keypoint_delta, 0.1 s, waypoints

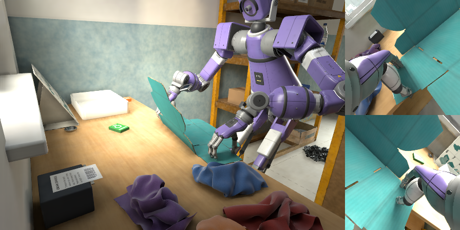R -18 398 1102, 4 100 3, -80 5 -60, 30, tips 15 22 125, 21 66 124, 4 69 124, -12 73 122. L 198 398 736, -1 100 0, 96 1 27, 73, tips 15 -4 124, 21 -90 125, 4 -95 126, -13 -90 121. Base. Camera 1155, 1 33 94, 100 -2 0

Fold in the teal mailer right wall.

R475504482507498512495500489t500499500i501514502m500507502r500500500 L506510503502497508515503496t500500500i500500500m500509500r500500500 B500499500
